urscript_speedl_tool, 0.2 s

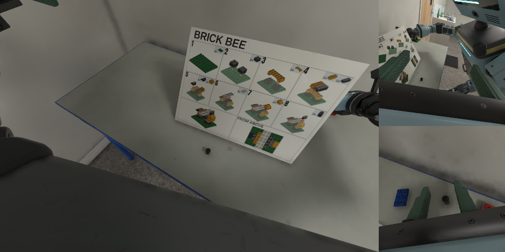R 488 383 387, -9 54 83, 99 0 10, 43. L -252 79 240, 92 7 -39, -39 0 -92, 110. Base. Camera 449, 0 84 54, 100 0 0

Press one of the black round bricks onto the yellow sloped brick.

speedl(in_tool([0.000, 0.000, 0.000, 0.00, 0.00, 0.00]), a=5) # right
rq_move(155) # right
speedl(in_tool([0.000, 0.000, 0.000, 0.00, 0.00, 0.00]), a=5) # left
rq_move(0) # left
set_base([0.000, 0.000, 0.00])
